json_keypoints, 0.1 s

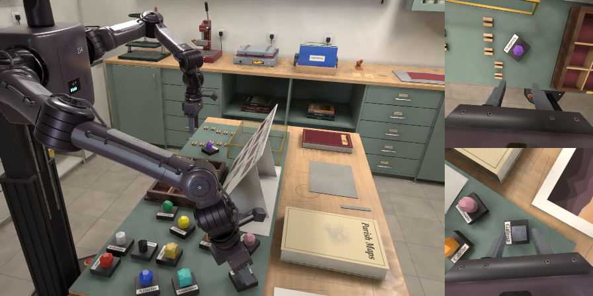R 680 -394 57, 32 18 -93, 48 -88 0, 50. L 451 289 122, 0 0 -100, -15 -99 0, 50. Base. Camera 668 -970 673, -7 89 -45, 100 9 2
{"right": {"points": [641.3, -415.7, 168.1, 663.2, -363.2, 56.7, 697.0, -425.1, 56.5]}, "left": {"points": [451.4, 288.8, 242.5, 446.2, 254.2, 122.4, 456.6, 323.6, 122.5]}, "base": [0.0, 0.0, 0.000]}

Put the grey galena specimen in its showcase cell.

{"right": {"points": [641.7, -416.0, 164.8, 664.8, -363.2, 53.8, 698.0, -425.4, 53.5]}, "left": {"points": [451.1, 288.6, 242.7, 446.0, 254.0, 122.7, 456.3, 323.5, 122.8]}}
